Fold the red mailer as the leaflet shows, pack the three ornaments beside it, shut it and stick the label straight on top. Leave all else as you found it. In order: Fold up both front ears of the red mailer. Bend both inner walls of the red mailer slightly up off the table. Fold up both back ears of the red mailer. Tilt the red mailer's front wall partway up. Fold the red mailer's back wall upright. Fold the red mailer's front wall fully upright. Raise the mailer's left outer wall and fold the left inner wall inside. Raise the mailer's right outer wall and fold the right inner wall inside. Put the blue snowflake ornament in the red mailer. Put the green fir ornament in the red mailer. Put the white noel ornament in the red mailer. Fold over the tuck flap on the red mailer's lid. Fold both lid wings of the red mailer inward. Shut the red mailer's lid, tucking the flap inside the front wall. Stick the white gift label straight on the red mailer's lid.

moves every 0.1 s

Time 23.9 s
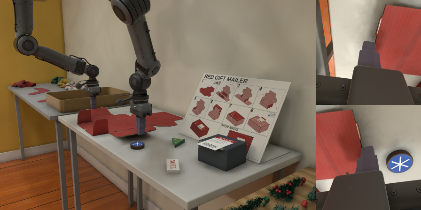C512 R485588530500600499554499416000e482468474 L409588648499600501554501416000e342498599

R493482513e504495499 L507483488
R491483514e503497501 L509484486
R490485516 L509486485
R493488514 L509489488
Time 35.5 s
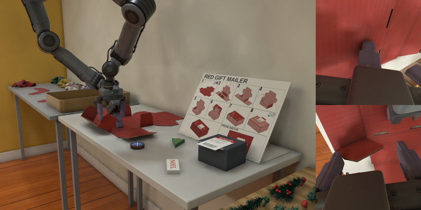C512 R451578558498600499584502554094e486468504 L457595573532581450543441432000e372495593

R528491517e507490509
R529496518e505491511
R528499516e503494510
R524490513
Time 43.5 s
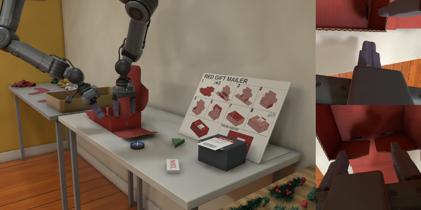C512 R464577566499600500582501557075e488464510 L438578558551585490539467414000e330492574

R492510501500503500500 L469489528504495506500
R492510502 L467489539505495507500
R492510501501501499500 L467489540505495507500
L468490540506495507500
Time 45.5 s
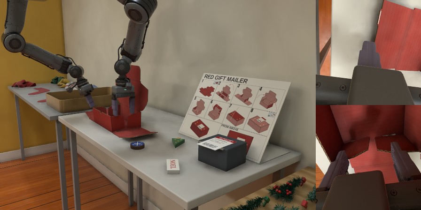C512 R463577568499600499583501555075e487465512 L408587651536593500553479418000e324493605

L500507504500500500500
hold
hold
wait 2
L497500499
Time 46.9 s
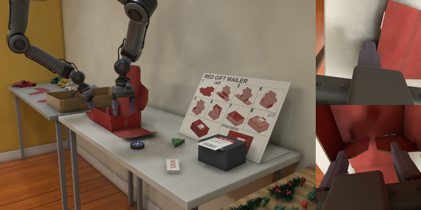C512 R463577568499600499584501555075e487465512 L410594649537593499553478418000e329494607

L503491492492500495500
R497509497 L504483490488500492518
L505483488486500491500
L505486487485500490538
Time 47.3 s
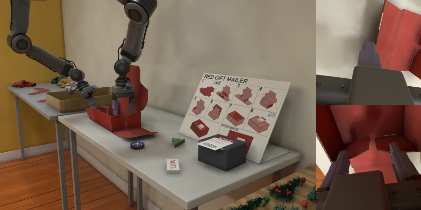C512 R463577568499600499584501555072e487465512 L412588646547587485550460423000e330495608

L506490486485500490500
L507494484484500490540
L509500482484501490531
L511505479485501490500
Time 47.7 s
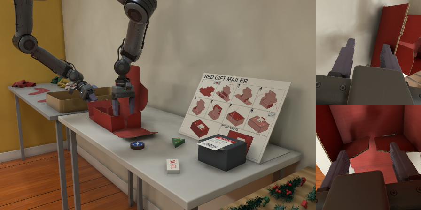C512 R462577568500600499584501555072e487465512 L416585640559573466542436435053e336495614

L513507476485500491500
L513504477487500492500
L512502479491500494500
L511502481495500497500
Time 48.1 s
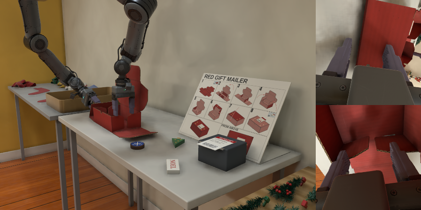C512 R462577568500600500584501555072e487465512 L422587631567558454533421449055e346494620

L509499483499500500500
L508494484503500502500
L507489485507500505500
L509486485510500507500
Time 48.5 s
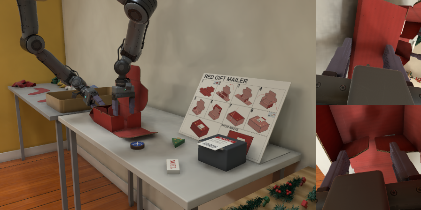C512 R462577568500600500584501555071e487465512 L426584625566561456535424446056e343496611

L510485486512500508500
L511486487514499508500
L513489488515499508500
L514491488515499509500
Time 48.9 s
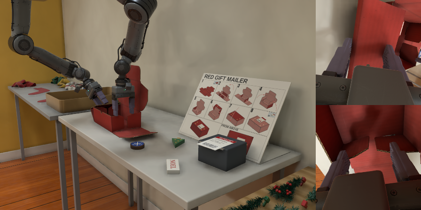C512 R462577568500600500584501554072e487465512 L431578619557576470543440432056e337497596

L515493489515499509500
L515496488515499508500
L515498489515499508500
L513500490515499509500
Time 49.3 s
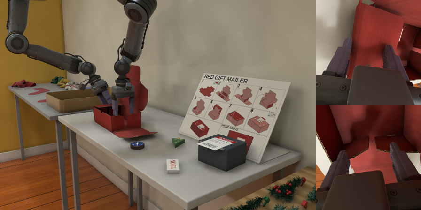C512 R462577568500600500584500554071e487465512 L438576614547588488550463422056e336496589

L510502494516499509500
L506505497516500509500
L501511498516500510500
L499515499515499509493
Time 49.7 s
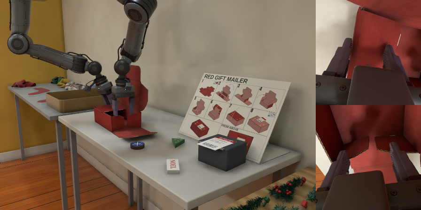C512 R462577568500600500584501554072e487465512 L442579612534594510554489416055e339497597

L496517501511499505500
L495518503506500500473
L494518505503500497500
L493516507503500496460
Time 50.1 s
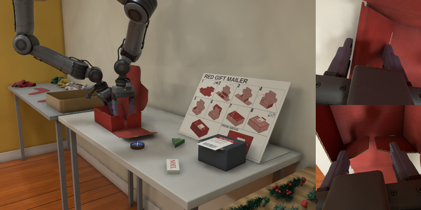C512 R462577568500600500584500554072e487465512 L441586613532592521555500416046e342497601

L492515508503500496468
L493514506502500497500
L493514505502499499490
L493514504503499501490
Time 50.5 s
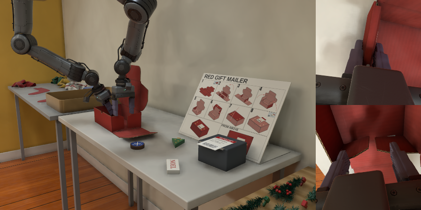C512 R462577568499600500584501554072e487465512 L440588615539590521553497416020e339497601

L494515504503499502490
L493522504
L493529504
L492531504
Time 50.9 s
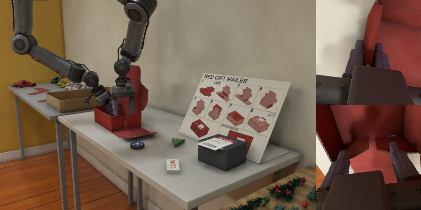C512 R462577568500600500584500554072e487465512 L440591616539589521553496415019e340497601

L492526503
R497509495500500500500 L493520502
hold
L493520502
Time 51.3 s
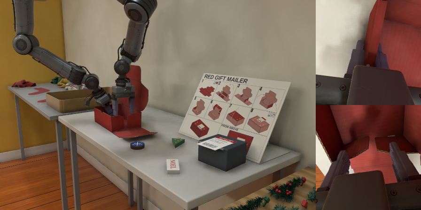C512 R462577568500600500584500554071e487465511 L440593616539590522553498416017e341497601

L493520502502499502490
hold
hold
L493511502
L493503502
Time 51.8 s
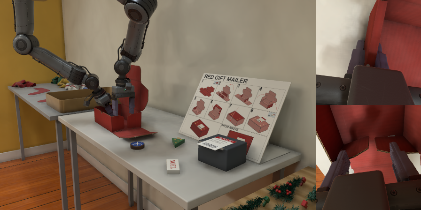C512 R462577568500600500584500554071e487465511 L440593616539590522554498416016e341497601

L493501502
L495501500501499501496
L497501500
L498501500501499500497
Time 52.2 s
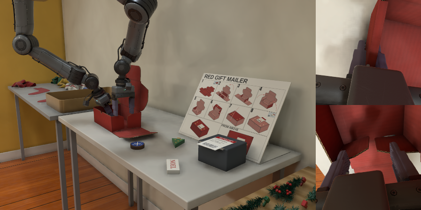C512 R462577568500600500584500555071e487465511 L439592616537590523554500416013e341497601

L498501500501499500497
L498501501500499500497
L498501501500499500506
hold
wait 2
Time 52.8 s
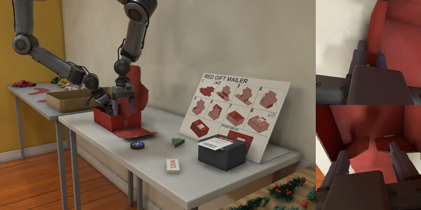C512 R462577568499600500584501555072e487465511 L439592616537590523554500416013e341497601

L498506500
L498511500
L498515500
R497509496 L498518500
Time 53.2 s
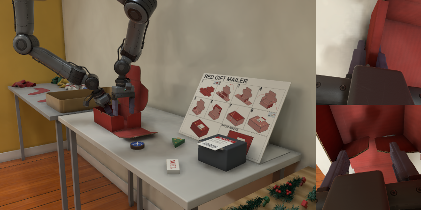C512 R462577568499600500584501555072e487465511 L439593616536590524555500416014e342497601

L498518501
hold
hold
L498513501501500499512
L498511501
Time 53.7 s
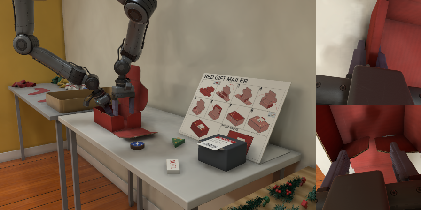C512 R462578568500600500584501555071e487465512 L439593616536590523554500416013e342497601

L498513501
L498516501
hold
L499516501
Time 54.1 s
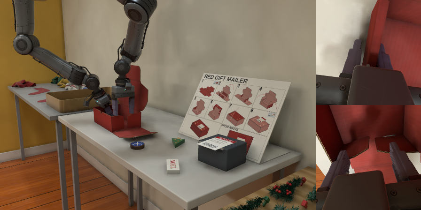C512 R462577568500600500584501555071e487465512 L439594616535591522554500416025e342497601

hold
hold
hold
hold
R497494497 L500511501
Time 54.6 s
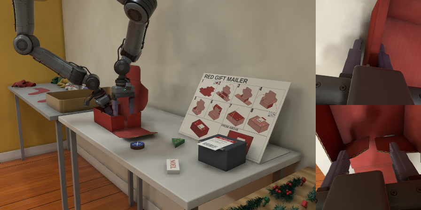C512 R462577568500600499584501555072e487465512 L439594616534591522554500416025e343497601

R497482496501501500490 L500508501
R503483494502508499500 L501508500
R509493489503514498478 L501508500
R509499485503517498500
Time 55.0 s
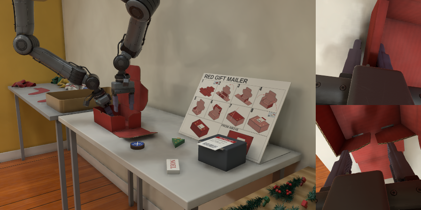C512 R464572564501600503591498542056e490463505 L439593616535591522554500416025e343498601

R510500485503518497476
R510501485503518498500e502499479
R511500485503518498489e502498480
R511500485503517498500
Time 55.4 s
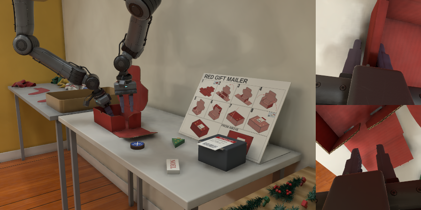C512 R468572558506600506599493515029e490463495 L439593616535591523554500416025e342498601

R509500485503517498490
R510501484503518498500
R510501485503518498492
R510502484504517499500
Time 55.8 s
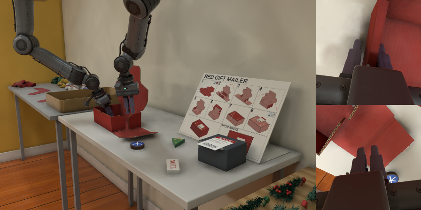C512 R473572552511599508599490488011e490463485 L439593616535591523554500416025e342498601

R509503484505517500500
R509505483505517501500
R509507483506516502497e497495477
R509508482507516502500e497493476
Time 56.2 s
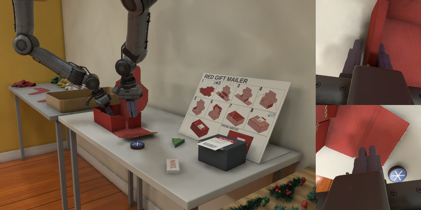C512 R477574544512598514593495462005e488461475 L439593616535591523554500416025e342498601

R509508482508516502500
R508508483508516503500
R509508483508516503495
R509508483508516503500
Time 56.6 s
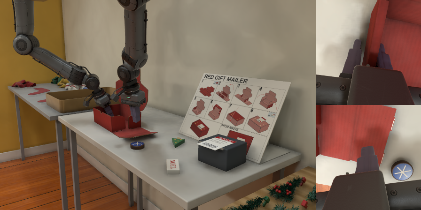C512 R481578537512597523580504441000e485459465 L439593616535591523554500416025e342498601

R509509482508516503500
R511512483508516503500
R514515484507516503500
R515519487507516503500
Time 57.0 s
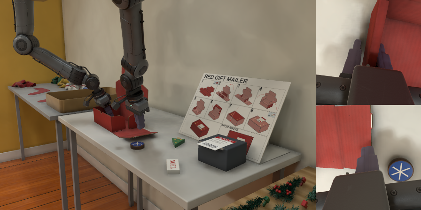C512 R485583531513595530565514426000e482460459 L439593616535591523554500416025e342498601

R516522489507515503500
R510515493504509502500
hold
hold
hold
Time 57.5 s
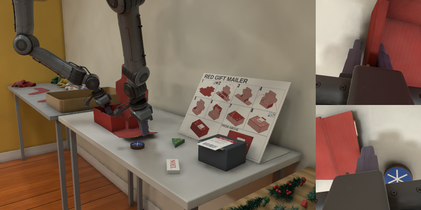C512 R489589528515593534554521418000e479462459 L439593616535591523554500416025e342498601

hold
hold
R497511501500501500500e499507508
R493521503500502500500e496514513
R491515506502501501500
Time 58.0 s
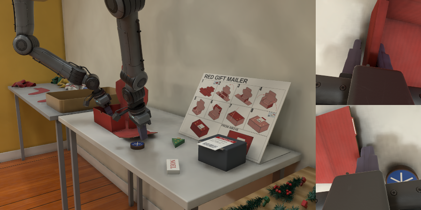C512 R487594529515593534552522418000e479466462 L439593616535591523554500416025e342498601

R494502506504501503500
R495490507508500505500
R494482509512500507518
R492482511514500509500
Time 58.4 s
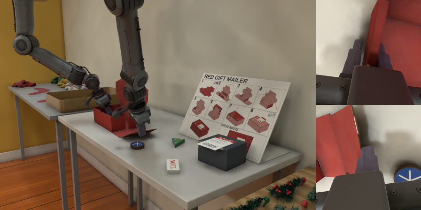C512 R486589532508588546549537421000e478464459 L439593616535591522554500416025e342498601

R492485511515500510538
R491489513516500510500
R489493516516500510540
R488500517516500510527
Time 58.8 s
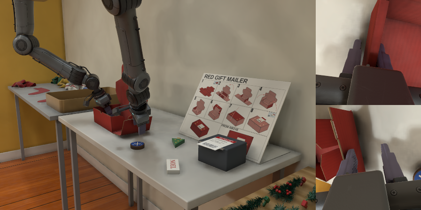C512 R483585537497578563543558431043e477464457 L439593616535591522554500416025e342498601

R488505518516500509500
R487505521515500509500
R486504522513500508500
R487502521509500506500
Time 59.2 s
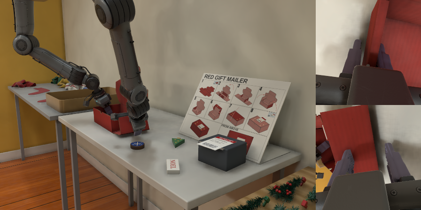C512 R476587547487559580532579448056e471473462 L439593616535591522554500416025e342498601

R488501518505500503500e496510513
R490498516501500500500
R491494515497500498500
R493488514493500495500
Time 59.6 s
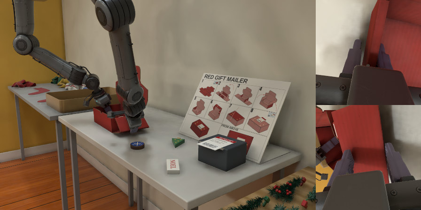C512 R472585553487559579533578447056e471474465 L439593616535591523554500416025e342498601

R492484516490500494500
R493484517488500492500
R495486517486500491500
R496489517486500491500
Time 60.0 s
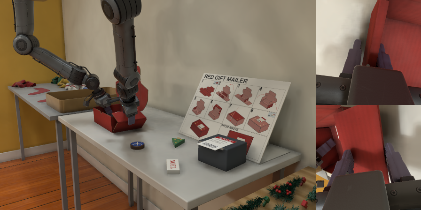C512 R469579560495574567541562434056e476470464 L439593616535591523554500416025e342498601

R497491518486500490500
R497493519485501490500
R498495520485501490500e506506524
R498498519486500490500e505508529
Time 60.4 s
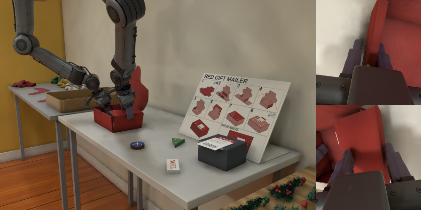C512 R467576569507586550548540422056e478471471 L439593616535591523554500416025e342498601

R499500516486500489500
R500503511485500489500
R502506508484500489500
R502511503484501489500
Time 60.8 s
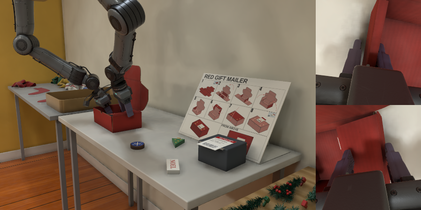C512 R467578574521593530553515416056e477476484 L439593616535591523554500416025e342498601

R502515500485501490493
R502517498491500492500e493508523
R502518496498500494473e498503515
R503519493501500496500
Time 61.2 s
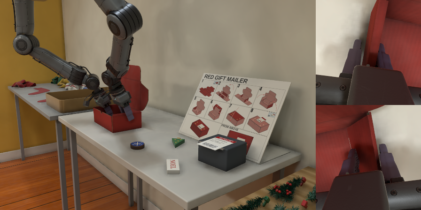C512 R468584572532593519553499415037e475479493 L439593616535591523554500416025e342497601

R501518496503499497476
R501517495504500496500
R500516496503500496490
R499512497
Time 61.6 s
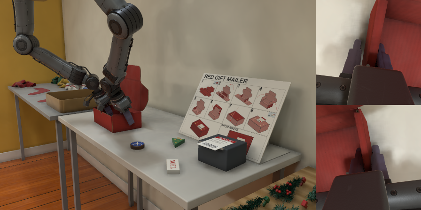C512 R470589570537590524554500416015e475479494 L439593616535591522554499416025e342497601

hold
R498508497500501500500
R498508497500501500495
hold
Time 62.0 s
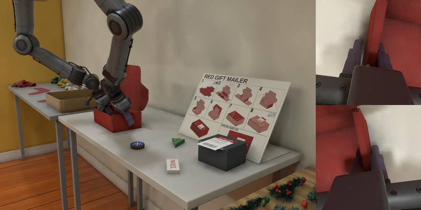C512 R470589570537590524553501415013e475479494 L439593616535591522554500416025e342498601

hold
hold
R498507498
hold
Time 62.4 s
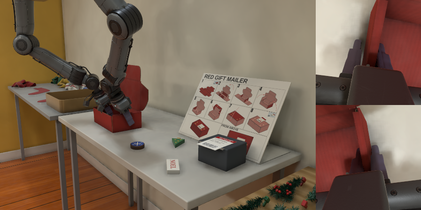C512 R470589570537590524553500415013e475479494 L439593616535591522554500416025e342498601

hold
hold
hold
hold
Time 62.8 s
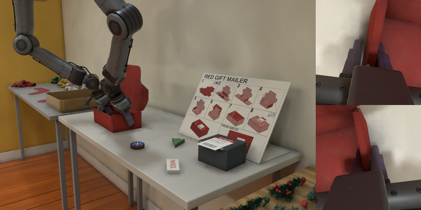C512 R470589570537590524553500416013e475479494 L439593616535591522554500416025e342498601

hold
R498515497
R498522497
R498524497
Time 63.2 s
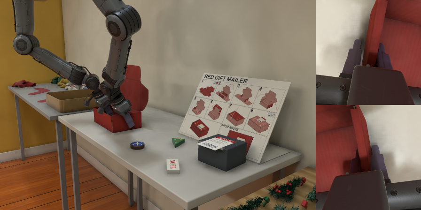C512 R470592570537590524554500416014e473480495 L439593616535591522554500416025e342497601

R498520497
R498519497
R498517497
hold
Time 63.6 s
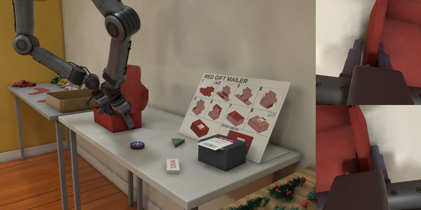C512 R470593570536590523553500415013e472481495 L439593616535591522554500416025e342497601

hold
hold
hold
R499512497501500499513
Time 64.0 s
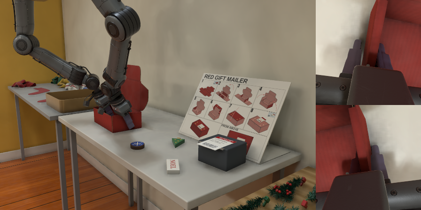C512 R470593570536591523553500416013e472481495 L439593616535591522554500416025e342497601

R499510497
R499512497
R499515497e495503510
R499515497e495504510
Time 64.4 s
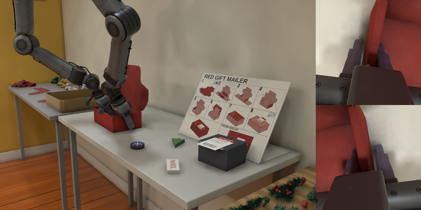C512 R470594570534591523554501416026e473481496 L439593616535591522554500416025e342497601

hold
R500514497
hold
hold
R501514497
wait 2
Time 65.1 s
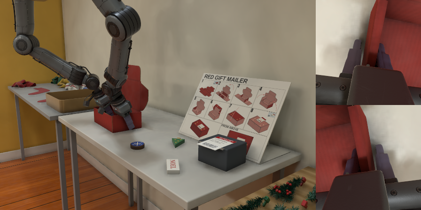C512 R470594570533592523554501416026e473481496 L439593616535591522554500416025e342497601

hold
R501493497 L499489500502500498503
R501473497501501495503 L500469501
R500457500e516485485 L502455500501500498500
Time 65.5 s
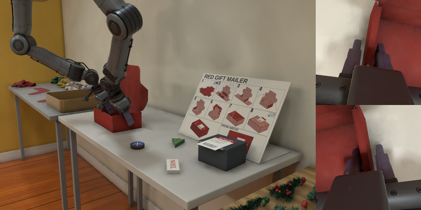C512 R469586569536591523553500415026e475480492 L439585616536590523554500416029e339497601

R503453499501500498508e517482482 L501454501500501499500
R505459490500499501500 L496460502500506501500
R505469477498498503513 L488468502500511502492
R507485465495497505500 L484478503500514503500
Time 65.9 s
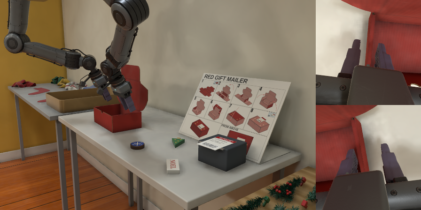C512 R471570562533592522555500417043e481472481 L435568617537591519544501410028e330495605

R510499456494497508508e504484468 L481488502499516504487
R511505452494496509500e505482471 L481492502499517504500
R511506452494496508509e504481473 L480493503499517504483
R509506452493496509500e503482476 L480493504499517504500
